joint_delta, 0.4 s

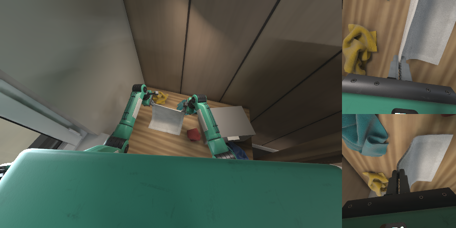R joints 19 1 -17 80 23 -80 112, 625 -71 960, 22 36 -91, -97 13 -19, 4. L joints 26 5 -10 73 23 -86 -90, 667 177 964, 16 -27 -95, -97 13 -20, 3. Torso joints 925. Base. Head 3 58. Camera 125 4 1701, 53 3 -85, 5 -100 0

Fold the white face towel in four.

R557491506388509520483502 L568485492364498534488502 B500500500 E501500
